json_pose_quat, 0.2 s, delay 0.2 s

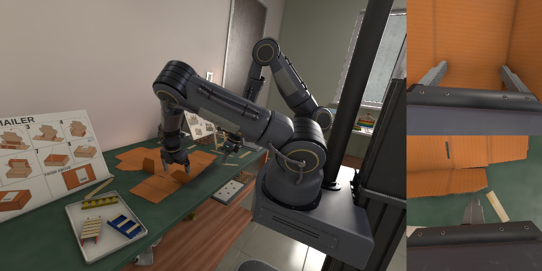R 400 -138 38, 26 2 -97, 7 -100 0, 0. L 529 81 21, 2 -28 -96, -100 -7 0, 108. Base. Camera 31 728 461, 48 -82 -30, -85 -53 9
{"right": {"position": [0.400, -0.138, 0.038], "rotation": [0.005, -0.991, -0.036, -0.132], "gripper": 0.000}, "left": {"position": [0.529, 0.081, 0.021], "rotation": [0.096, 0.724, -0.675, 0.102], "gripper": 0.108}, "base": [0.000, 0.000, 0.000]}

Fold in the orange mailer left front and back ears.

{"right": {"position": [0.401, -0.138, 0.038]}, "left": {"position": [0.528, 0.080, 0.008], "rotation": [0.097, 0.724, -0.675, 0.101]}}
